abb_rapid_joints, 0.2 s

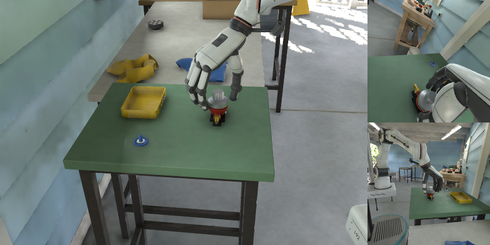R joints 66 26 88 16 81 -122, 411 -467 920, -2 2 -100, 95 30 -1, 72, tips 21 20 177, 30 113 178, 6 113 178, -18 114 173, -39 117 155. Torso joints 416. Camera 602 472 1458, -8 -84 -54, -99 12 -4
MoveAbsJ [66.1,25.5,87.6,16.0,81.4,-121.9], vmax, fine, tool0;
g_MoveTo 72.2;
Set_thumb [21.0,19.8,176.5];
Set_index [30.0,113.1,178.0];
Set_middle [5.9,113.4,177.6];
Set_ring [-17.8,113.6,173.0];
Set_little [-39.4,116.8,154.7];
Set_torso [415.9];

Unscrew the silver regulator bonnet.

MoveAbsJ [65.5,16.7,100.1,25.6,60.0,-99.4], vmax, fine, tool0;
g_MoveTo 72.4;
Set_thumb [21.0,19.2,176.5];
Set_index [29.9,113.3,178.0];
Set_middle [5.9,113.4,177.5];
Set_ring [-17.8,113.8,173.1];
Set_little [-39.3,116.9,154.6];
